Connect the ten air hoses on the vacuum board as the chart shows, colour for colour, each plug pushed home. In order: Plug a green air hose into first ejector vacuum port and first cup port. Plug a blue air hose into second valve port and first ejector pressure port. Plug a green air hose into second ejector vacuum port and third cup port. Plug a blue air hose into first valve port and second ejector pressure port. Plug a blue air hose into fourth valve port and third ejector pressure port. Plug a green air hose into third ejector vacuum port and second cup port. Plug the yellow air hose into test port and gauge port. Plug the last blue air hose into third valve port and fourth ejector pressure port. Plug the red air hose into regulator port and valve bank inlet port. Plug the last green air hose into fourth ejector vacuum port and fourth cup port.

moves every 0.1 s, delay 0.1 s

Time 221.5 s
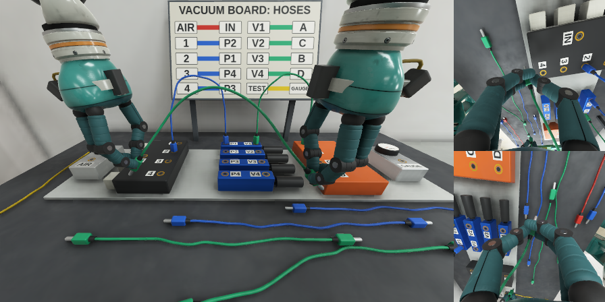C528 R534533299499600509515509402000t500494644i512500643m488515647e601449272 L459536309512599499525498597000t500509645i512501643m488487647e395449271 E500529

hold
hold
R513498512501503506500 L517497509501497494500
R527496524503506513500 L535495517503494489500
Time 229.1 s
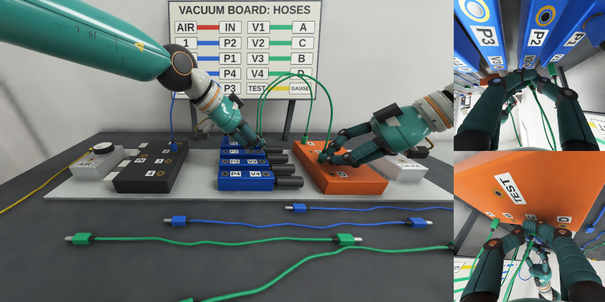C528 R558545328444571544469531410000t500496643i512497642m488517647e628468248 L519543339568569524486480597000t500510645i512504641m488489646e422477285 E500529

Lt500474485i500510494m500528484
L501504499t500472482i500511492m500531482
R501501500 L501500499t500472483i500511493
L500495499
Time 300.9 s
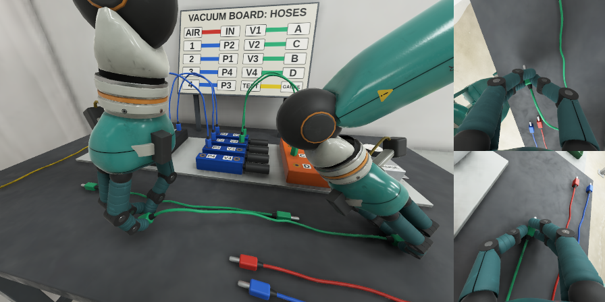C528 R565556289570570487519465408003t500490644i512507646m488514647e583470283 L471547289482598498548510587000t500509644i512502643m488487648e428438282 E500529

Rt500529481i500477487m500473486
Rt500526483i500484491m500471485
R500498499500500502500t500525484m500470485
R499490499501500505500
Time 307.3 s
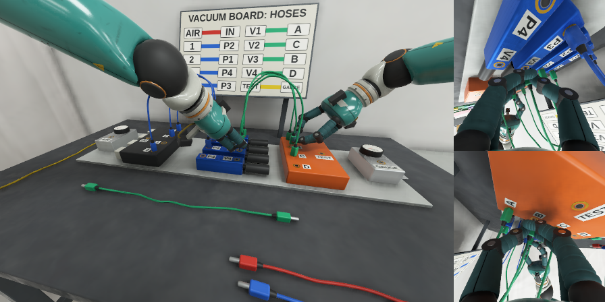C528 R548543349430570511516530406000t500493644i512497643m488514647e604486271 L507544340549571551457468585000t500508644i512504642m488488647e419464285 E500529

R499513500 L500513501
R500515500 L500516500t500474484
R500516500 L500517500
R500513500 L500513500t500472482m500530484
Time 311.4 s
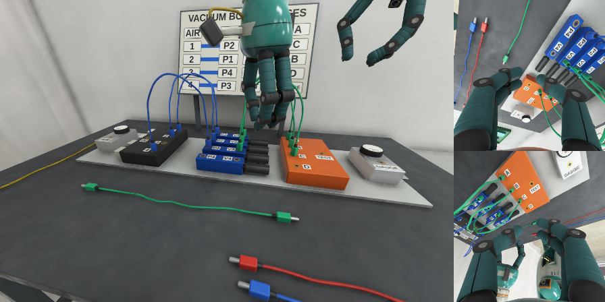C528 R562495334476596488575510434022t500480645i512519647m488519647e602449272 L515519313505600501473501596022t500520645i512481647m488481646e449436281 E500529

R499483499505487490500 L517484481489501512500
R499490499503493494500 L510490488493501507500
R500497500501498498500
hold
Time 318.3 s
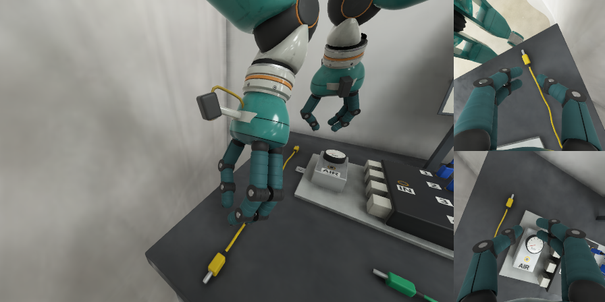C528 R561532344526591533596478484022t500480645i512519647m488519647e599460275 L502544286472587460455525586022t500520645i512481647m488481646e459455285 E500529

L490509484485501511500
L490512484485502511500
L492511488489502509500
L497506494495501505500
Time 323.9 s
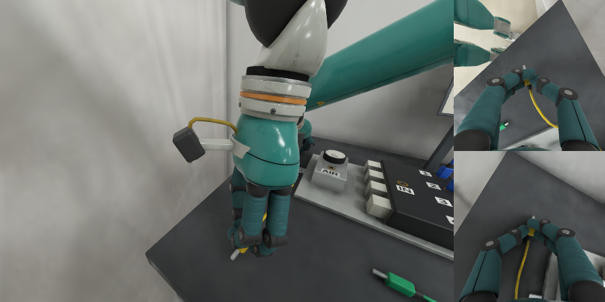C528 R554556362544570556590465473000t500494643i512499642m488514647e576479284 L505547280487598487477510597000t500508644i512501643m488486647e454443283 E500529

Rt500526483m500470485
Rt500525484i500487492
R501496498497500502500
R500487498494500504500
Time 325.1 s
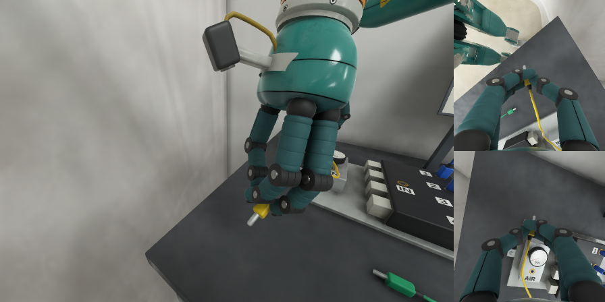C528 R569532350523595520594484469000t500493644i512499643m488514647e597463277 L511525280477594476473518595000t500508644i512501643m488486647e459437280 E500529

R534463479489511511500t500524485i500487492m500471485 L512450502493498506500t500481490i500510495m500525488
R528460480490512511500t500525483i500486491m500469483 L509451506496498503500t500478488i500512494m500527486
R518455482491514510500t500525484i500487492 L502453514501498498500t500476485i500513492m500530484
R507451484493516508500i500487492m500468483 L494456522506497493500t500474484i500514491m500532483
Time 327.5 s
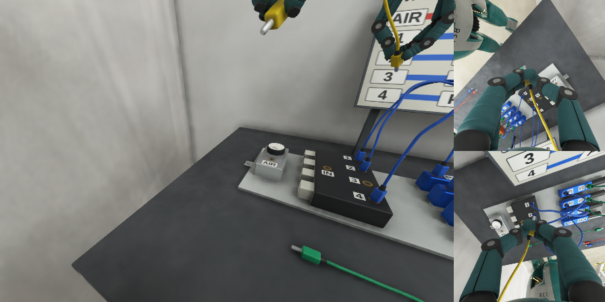C528 R579494335498600495576499435000t500492644i512498643m488514647e606448268 L511488295490598484468512594000t500508644i512502643m488487647e449421274 E500529

B491468442
B490466438
B490464435
B490463433
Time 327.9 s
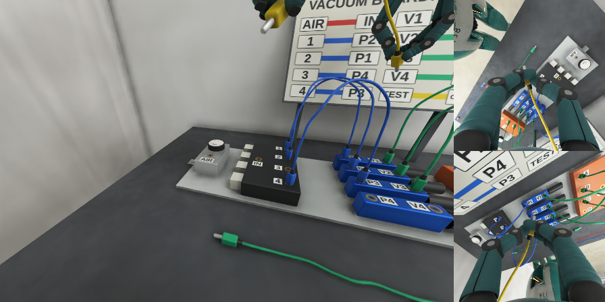C528 R579494335498600495576499435000t500492644i512498643m488514647e606448268 L511488295490598484468512594000t500508644i512502643m488487647e449421273 E500529

B489462432
B489461432
B489461432
B489462432
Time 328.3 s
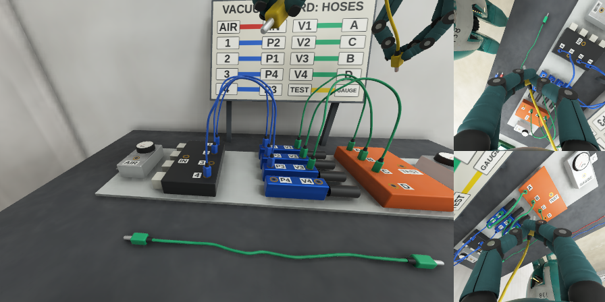C528 R579494335498600495576499435000t500492645i512498643m488514647e606448268 L511488295490598484468512594000t500508644i512502643m488487647e449421273 E500529

B489463433
B490464435
B491466438
B491468441
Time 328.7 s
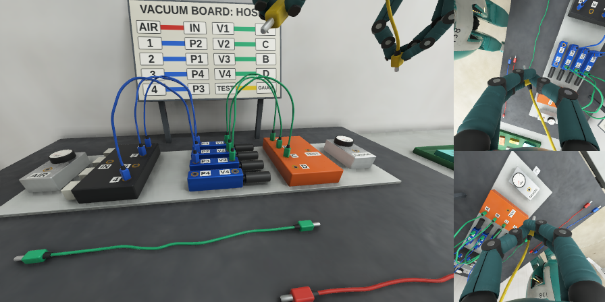C528 R579494335498600495576499435000t500492645i512498643m488514647e603448271 L511488295490598484468512594000t500508644i512502643m488487647e445421273 E500529

B491470446
B492472450
B494474455
B495478460
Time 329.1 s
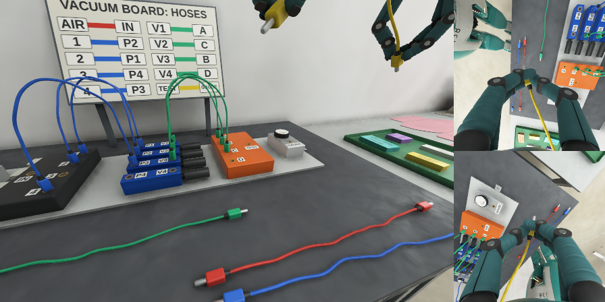C528 R579494335498600495576499435000t500492645i512498643m488514647e606448268 L511488295490598484468512594000t500508644i512502643m488487647e449421274 E500529

B495481467
B496485473
B497488479
B498492486
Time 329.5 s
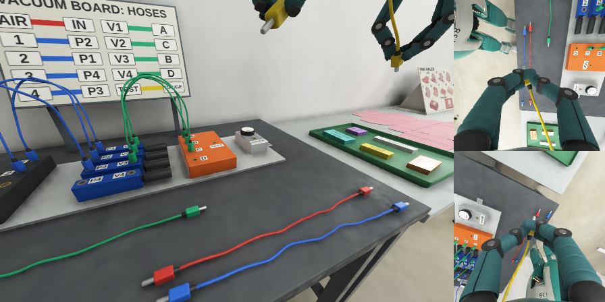C528 R579494335498600495576499435000t500492645i512498643m488514647e605448269 L511488295490598484468512594000t500508644i512502643m488487647e447421273 E500529

B499496493
hold
hold
hold
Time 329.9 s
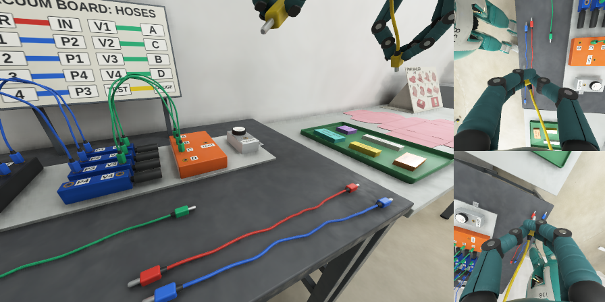C528 R579495335498600495576499435000t500492645i512498643m488514647e606448268 L511488295490598484468512594000t500508644i512502643m488487647e449421273 E500529

hold
hold
hold
R490507504499504503500 L493508507504495496500
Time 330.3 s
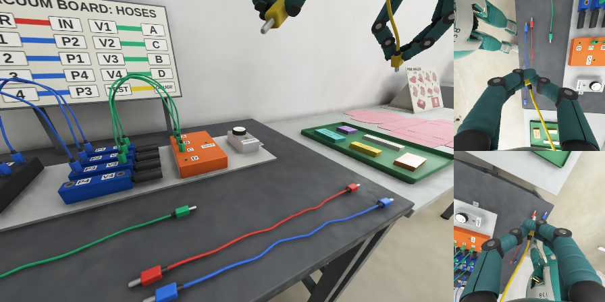C528 R579494335498600495576499435000t500492645i512498643m488514647e606448268 L511488295490598484468512594000t500508644i512502643m488487647e448421273 E500529

R480515508497509507500 L487517514508489493500
R476519510497511509500 L484521517510487492500
R477518510498511509500 L485520517511487492500
R478517509498511509500 L487520516511487492500
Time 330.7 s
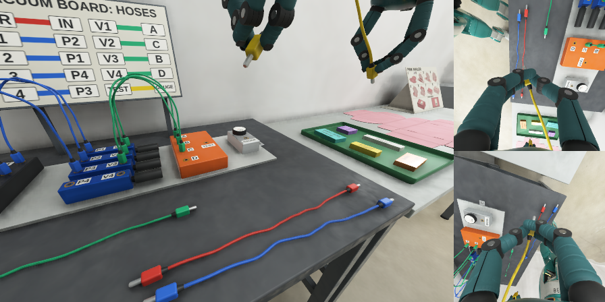C528 R571500338487599493567503426000t500492645i512498643m488514647e603451271 L506495301501600495455505589000t500508644i512502643m488487647e440421274 E500529

R477518509498511509500 L487520516511487493500t500488495i500504498m500520491
R477518509499511509500 L486520516511487494500t500489495i500502498m500519491
R477518509499511509500 L486520517512487494500t500488495i500504498m500520491
R478518509499511509500 L487520517512486495500t500489495i500502498m500519491
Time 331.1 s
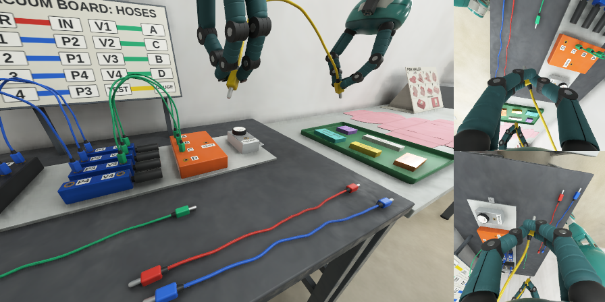C528 R560508342473596494553510416000t500492645i512498643m488514647e600457274 L500504308510599512439497579000t500508644i512502643m488487647e431420272 E500529

R477518509500511509500 L487520516512486496500t500488494i500504498m500520490
R477517509500511509500 L488520516512487496500t500489495i500502499m500519491
R477516509500512508500 L489519518512487497500
R478515509500513508500 L491518520511485498500t500488494i500504498m500520491
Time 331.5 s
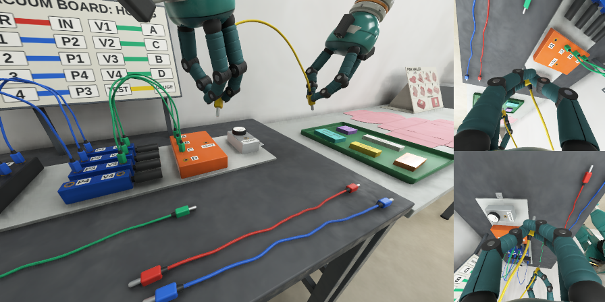C528 R549517347459591500535515407000t500492645i512498643m488514647e598465276 L494513317512593534422487562000t500508644i512502643m488487647e430418271 E500529

R479513510501513508500 L493516521511484498500
R480511510501514508500 L495515523510484499500t500484492i500506496m500522489
R480510510501514508500 L496513524509484499500t500481490i500508495m500525487
R481509509501513507500 L497512523508485500500t500487494i500504498m500521490e512517512
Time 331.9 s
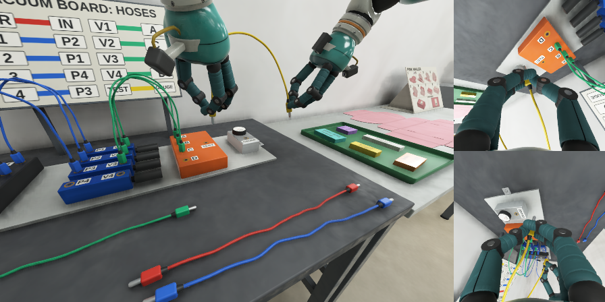C528 R539522351450586510513519403000t500492645i512498643m488514647e598470276 L492520327504587549410481539000t500508644i512503642m488487647e438420273 E500529

R483508508501512506500 L498512520507487501500t500490496i500502500m500519492e492538521
R483508508501512506500 L498512520507487501500e473565529
R480508510502513507500 L495512524508485501500t500486493i500505497m500521490e473580527
R478512511502514507500 L493515528509483502500t500482490i500507495m500523488e487580520
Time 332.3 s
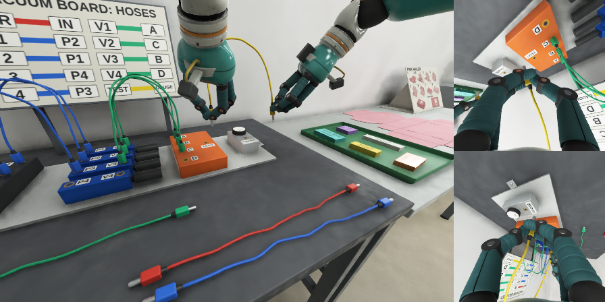C528 R531525355445580522493521403000t500492645i512498643m488514647e598473276 L491525337491582557404477518000t500509645i512503643m488487647e431445284 E500529

R476515513503514508500 L493518530510484502500t500479488i500509494m500526486e501570512
R476519514504511508500 L492523529510488503500t500477487i500511494m500528485e508556506
R478522514504506507500t500512494i500497498m500480490 L491525526509494504500t500474484i500512492m500530483e508539502
R484520511504502505500t500515493i500494497m500478489 L493520518507498503500t500473483i500513492m500532482e505523500
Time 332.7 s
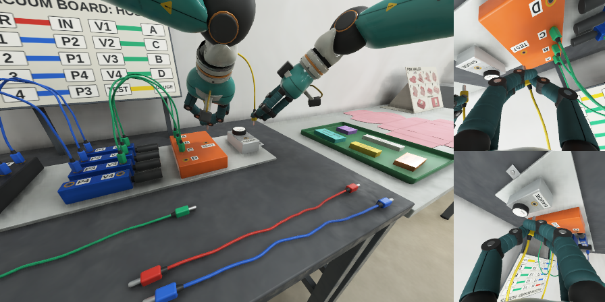C528 R521533362440573534476524406000t500492645i512498643m488513647e594480278 L487534349477573565404472497000t500508644i512504642m488487647e433469287 E500529

R493511505502501503500t500510495i500498498m500481491 L497511509
Ri500499499 Lt500475485i500512493m500531483
R501499500 Lt500480489i500508495m500527486
R500501500 Lt500486493i500503498m500523489
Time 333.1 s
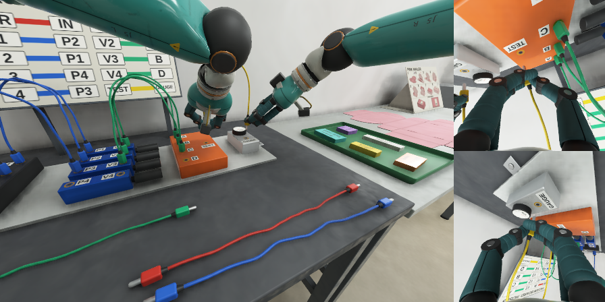C528 R519535363439570536474526407000t500492645i512498642m488513647e592482278 L486536352476571567404472496000t500507644i512505642m488487647e433471287 E500529

Lt500490496i500501500m500519491
L500500500i500501500
hold
R500499500 L500499500
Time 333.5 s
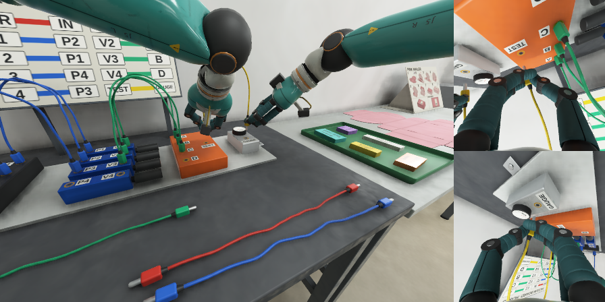C528 R519536363439570536474525407000t500492644i512498642m488513647e592483278 L486537351477571567404472497000t500509645i512503643m488487647e433471287 E500529

R499499500 L500499500
hold
hold
hold
R500509500 L499506500
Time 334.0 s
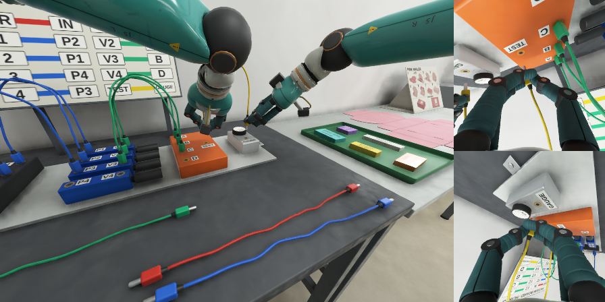C528 R519535363439571536474525407000t500492644i512498642m488513647e592482278 L486536351477571567404472497000t500509645i512503643m488487647e433471287 E500529

R500517499 L499512499
R500515499 L500514499e500513499
L500510500e500512499
L500506500
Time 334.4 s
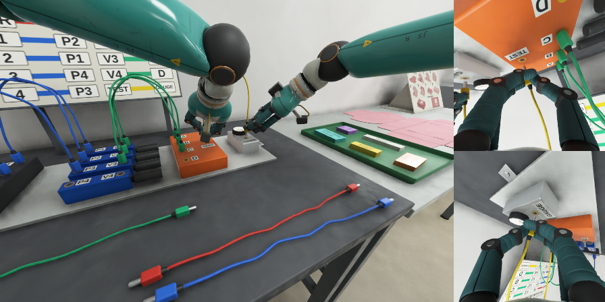C528 R519540363439570536475526407000t500492644i512498642m488513647e591485278 L486541351477571567404472497000t500509645i512503643m488487647e433476287 E500529

hold
hold
hold
R500502500 L499502500
R500504500 L500503500
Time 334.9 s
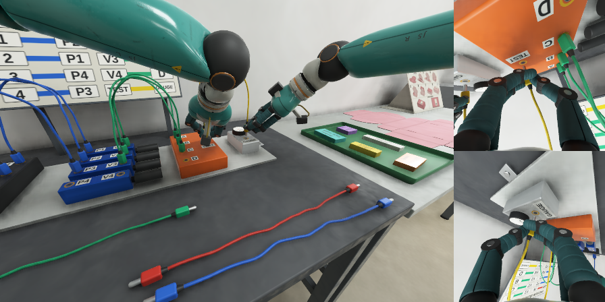C528 R519540363439571536475525407000t500492644i512498642m488513647e591485278 L486542351477571567404472497000t500509645i512503643m488487647e433476287 E500529

R500505500 L500505500
R500505500 L500505500
R501506500 L500506500
R500507500 L500506500
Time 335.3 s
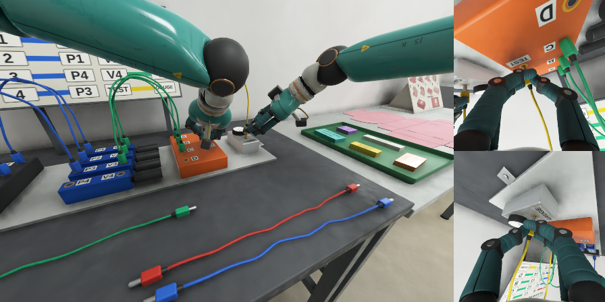C528 R519543363439570536475525407000t500492644i512498642m488513647e591487278 L486544351477571567404472497000t500509645i512503643m488487647e434478287 E500529

L500505500
R500503500t500512495i500497499m500481491 Lt500484492i500504497m500521490
Rt500516492i500495497m500478489 Lt500481490i500507496m500523489
Rt500519490i500492496m500476488 Lt500478487i500509494m500525487
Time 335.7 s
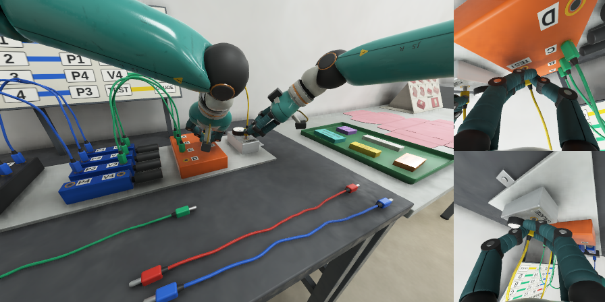C528 R519544363439570536474526407000t500492644i512498642m488513647e591488278 L486545351477570567404472496000t500508645i512504642m488487647e434478287 E500529

Rt500522488i500490494m500474486 Lt500476485i500511493m500528485
Rt500524485i500489493m500471484 Lt500473483i500512492m500530483
R500505500t500527483i500487492m500469482 L500504501t500473483i500513492m500531483e499506500
R499509500 L500508501e500510499
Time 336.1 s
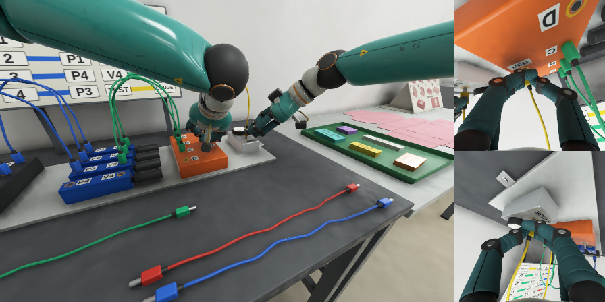C528 R519544363439570536474526407000t500493644i512496641m488513647e591488278 L486545351477570567404472497000t500507644i512505641m488487647e434479287 E500529

R499514500t500526484 L500513500m500532482
R500516500 L499516500
R500517500 L499517500
R500513500 Lt500472481m500529485
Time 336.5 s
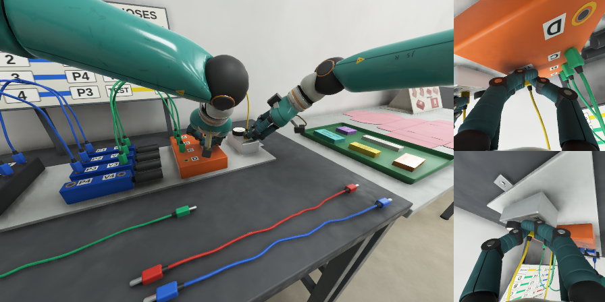C528 R519547364438569537474526407000t500493644i512495641m488513646e589490278 L486548352477569568404472496000t500507644i512506641m488487647e434482287 E500529

Rt500528481m500472486
L499512501
hold
R500508500 L499508501
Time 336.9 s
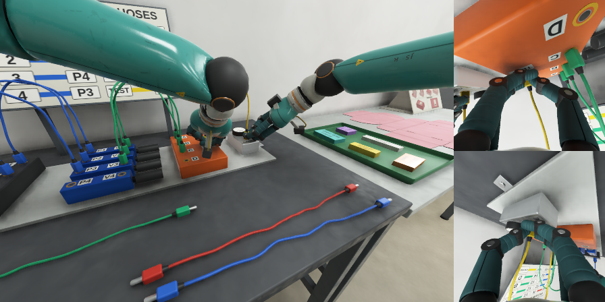C528 R519547364438569537474526407000t500494643i512495641m488513647e589490278 L486548352477569568404472496000t500507643i512506641m488487647e434482287 E500529

R500502500 L499501501
R500499500 L499498501
R500498500 L499498501
R500498500 L499498501
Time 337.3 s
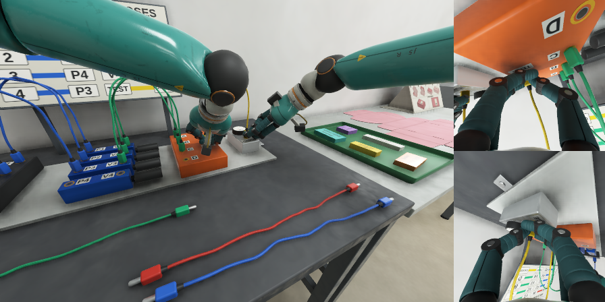C528 R519545363439570536474525407000t500494643i512495641m488514647e590488278 L486547351477571567404472497000t500507643i512506641m488487647e433481286 E500529

hold
Rt500525484i500490494m500472486 Lt500475484i500510494m500528486
Rt500520489i500494497m500476489 Lt500474483i500511493m500529485
Rt500524485i500491494m500472486 Lt500473482i500512492m500530484
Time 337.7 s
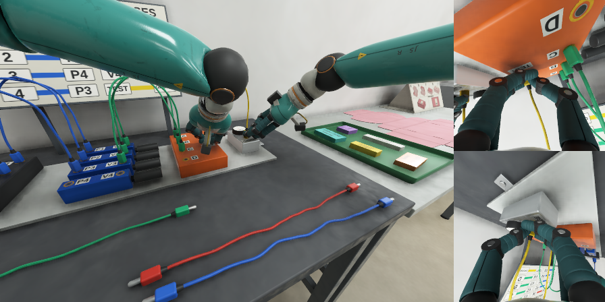C528 R519545363439571536475526407000t500494643i512496641m488514647e590488278 L486546351477571567404472497000t500507643i512506641m488486647e433481286 E500529

Rt500526483i500489493m500471485
Rt500527482i500488492m500469484 Lm500531484
hold
Rt500518490i500492496m500479491 Lt500482490i500508495m500521491
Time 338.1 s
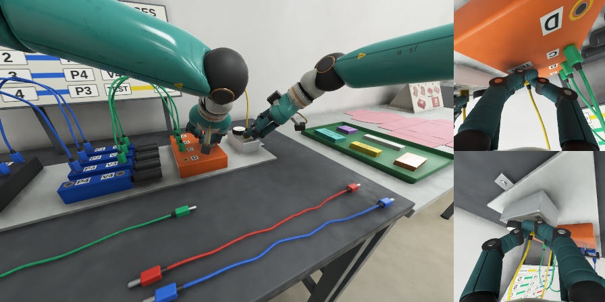C528 R519545363439571536475526407000t500495643i512496641m488515648e590488278 L486546351477571567404472497000t500506643i512506641m488486648e433481286 E500529

R501501499t500504498i500498499m500494498 L500501499t500496498i500502499m500506498
Rt500499500i500501500m500501500 Lt500501500i500499500m500499500
R500502499500500500500t500498500i500502500m500502500 L500502499t500502500i500498500m500498500
Rt500497500i500503500m500502499 Lt500503499i500497500m500498499
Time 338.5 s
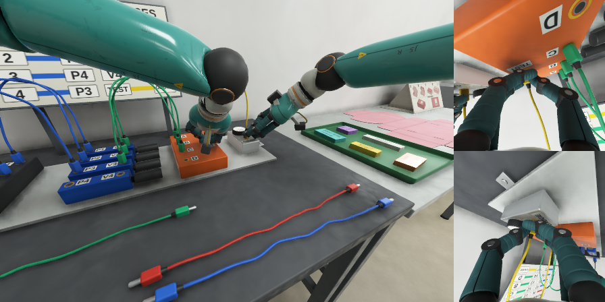C528 R519545363439570537475526407000t500492644i512498642m488518649e590488278 L486546351477570567404472496000t500509644i512504641m488483648e433481286 E500529

Rt500495500i500508501m500503499 Lt500505500i500492501m500496499
R503502497t500491501i500516504m500506499 L501501497t500508501i500482504m500494499
R508493493t500491501i500517504m500503499 L504493491t500508502i500481505m500496499
R514484489t500493501i500513503m500499499 L507483484t500506502i500486504m500500499e497498500
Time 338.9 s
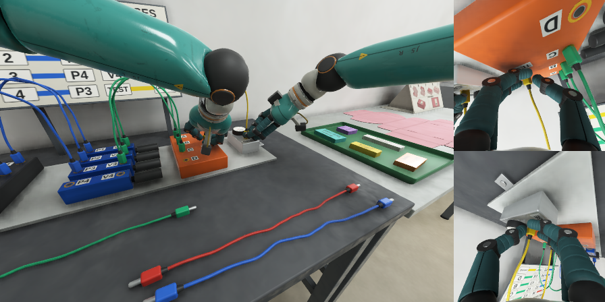C528 R520544362439570536475526407015t500484645i512511644m488522647e593487277 L487545350477571567404472497014t500516644i512490644m488479647e433480286 E500529

R518478487 L510478479t500504501i500492502m500502500e497500500
R521477484499499499500i500504502 L510478476499501500500m500502500e496498500
R523479480498496497500i500502501 L509480473496505499500
R524483478497493495500m500499500 L507483471493510498500i500498500
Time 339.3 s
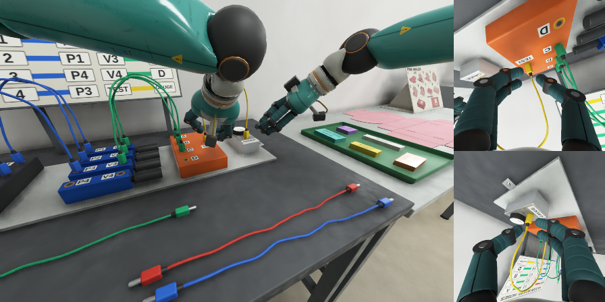C528 R529534355440572535477526406021t500480645i512518647m488520647e604480272 L491536339480572566404472501021t500520645i512482646m488480647e430478286 E500529

R521492478496491494500i500501500 L504492474491513498500
R517499481495490493500 L502499478490514498500
R514502483496490492500 L502502481489515498500
R514502483496491491500 L501502482488515498500
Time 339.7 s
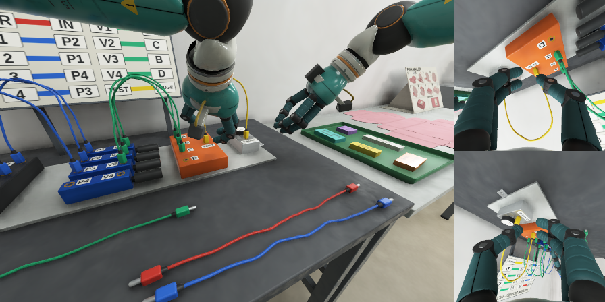C528 R536533347443579524490522403021t500480645i512519647m488519647e608476270 L492534330493580559405476521022t500520645i512481646m488481647e424476285 E500529

R514502482496491491500 L501502482488515499500
R514502482497490491500 L501502482489515500500
R514503482497490491500 L502503482489515500500
R513502482497490491500 L502502482489515501500
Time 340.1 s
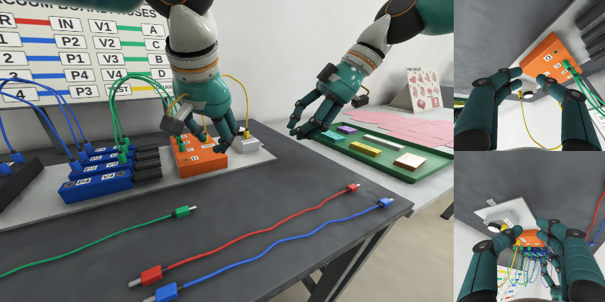C528 R543534338453587511508517402021t500480645i512519647m488519647e610472268 L493535321507590543414484548022t500520645i512481646m488481647e415475283 E500529

R513502483498490491500 L502502482488515502500
R514503483498491491500 L502502482489515502500e497494499
R514503482498491491500 L502503482489515502500
R514502482498491491500 L502502482489515503500
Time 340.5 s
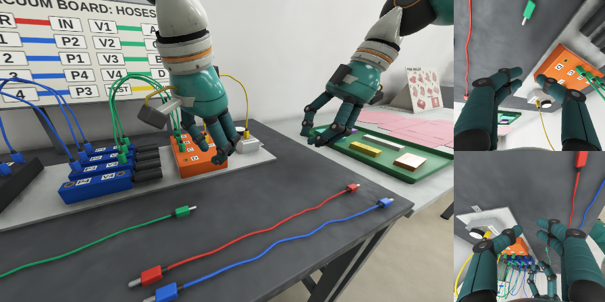C528 R550535330464593503524512404021t500480645i512519647m488519647e612469267 L494536312512596526427491568022t500520645i512481646m488481647e414473283 E500529

R514503481499490491500 L502503483489515504500
R513503481499490491500 L503503483490515505500
R513502482499491490500e503489497 L504503482490515505500
R513502482499491490500 L503502482490515506500
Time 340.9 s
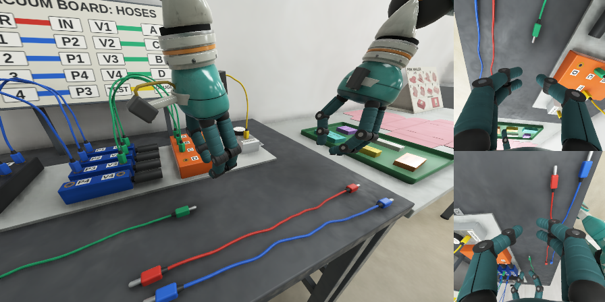C528 R555536323475597497537507407021t500480645i512519647m488519647e614467265 L495537305510599511443497582022t500520645i512481646m488481647e415473283 E500529

R513502482500491491500 L503502482490515507500
R514503481501491491500 L504503482491515507500
R514503481501491491500 L504503482492514507500
R513503481501491491500 L504503482492514508500
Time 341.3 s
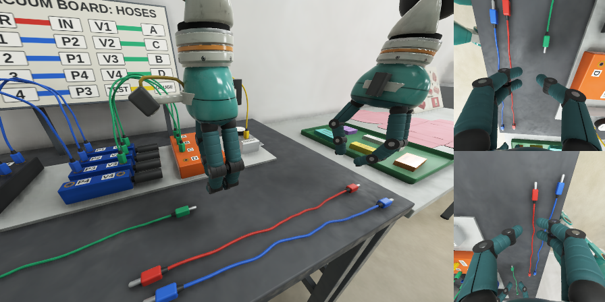C528 R561537315490599496549502413021t500480645i512519647m488519647e616463263 L496538297501600496463504593022t500520645i512481646m488481647e421473285 E500529

R512502481501490491500 L504503482492515508500
R513503481501491490500 L504503482492515508500
R514503481502491490500 L505503481493515509500
R514503481502491491500 L505503481494515510500
